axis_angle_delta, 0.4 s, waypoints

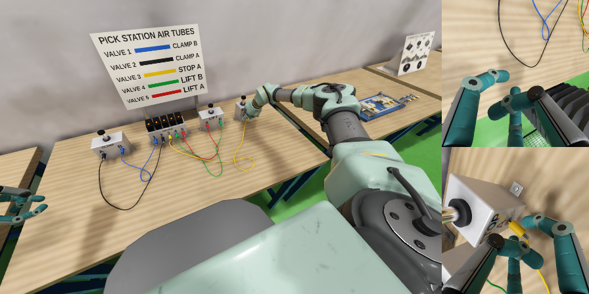R 685 -442 53, 50 1 -87, -87 -1 -50, 32, tips 0 28 100, 20 8 144, -20 8 145. L 444 394 176, 21 -46 -86, 36 -78 50, 28, tips 0 -28 103, 17 -9 146, -16 -9 146. Base. Head -23 50. Camera 97 -29 607, 59 -25 -77, -39 -92 0

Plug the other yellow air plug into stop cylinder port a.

right position: -0.1 0.0 0.0; gripper: 2.8; thumb: 0.0 0.0 0.1; index: -0.3 0.1 0.2; middle: 0.3 0.1 0.2
left position: 0.0 0.0 0.0; rotation: -0.39 0.14 0.91 0.6; gripper: 2.9; thumb: 0.0 0.0 0.0; index: 0.0 0.0 0.0; middle: -0.1 0.1 0.0
base: 0.0 0.0 -0.1
head: 0.3 0.0
